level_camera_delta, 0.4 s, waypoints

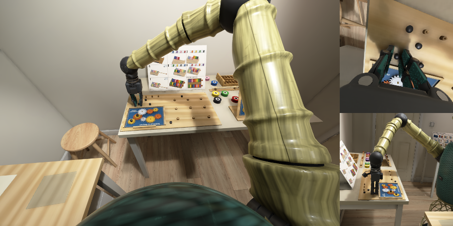R -201 473 580, 0 100 0, 100 0 9, 23. Camera 1300, 0 70 71, 100 0 0

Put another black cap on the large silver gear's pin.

R500500500500500500477
